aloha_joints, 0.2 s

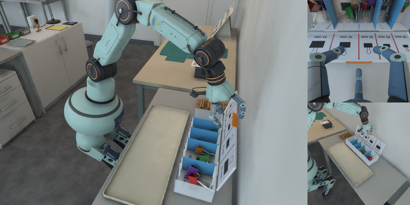R joints 28 20 79 17 51 -90, 561 -247 221, 38 -3 -93, 53 82 19, 78, tips 0 -47 147, 41 24 147, -41 24 147. Torso joints 161. Base. Camera 443 -885 714, -19 79 -59, 97 23 0
[0.490, 0.349, 1.383, 0.305, 0.896, -1.578, 0.55, 0.000, -0.047, 0.147, 0.041, 0.024, 0.147, -0.041, 0.024, 0.147, 0.161, 0.000, 0.000, 0.000]

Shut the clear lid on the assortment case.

[0.483, 0.373, 1.391, 0.309, 0.861, -1.582, 0.55, 0.000, -0.046, 0.146, 0.041, 0.024, 0.147, -0.041, 0.024, 0.147, 0.161, 0.000, 0.000, 0.000]
